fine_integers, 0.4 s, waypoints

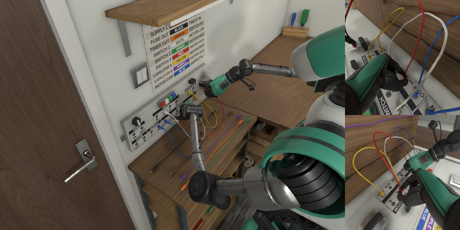R 571 -196 194, 83 -15 -53, -2 95 -30, 0, tips 14 36 124, 16 59 126, 7 44 66, -10 42 58, -21 41 53. L 636 -25 112, 82 19 -54, -1 95 32, 0, tips 14 -36 125, 16 -58 127, 6 -44 66, -10 -42 58, -21 -41 53. Base. Camera 26 596 831, 56 -54 -63, -74 -66 -9
57088,-19638,19385,-2000,21378,-3211,37,1388,3621,12417,1576,5889,12593,659,4428,6571,-991,4226,5821,-2128,4062,5306,63620,-2474,11227,1751,21513,3588,20,1417,-3554,12494,1602,-5772,12654,638,-4377,6594,-1000,-4189,5816,-2149,-4070,5313,0,0,0

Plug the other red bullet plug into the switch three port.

57070,-19625,19411,-2001,21375,-3211,0,1490,4245,12232,1671,5156,12385,655,4431,6587,-1000,4228,5758,-2090,4063,5325,64122,-2535,11306,1749,21505,3576,0,1476,-4606,12200,1737,-4771,12356,634,-4428,6560,-1012,-4239,5748,-2107,-4069,5336,-12,1,0
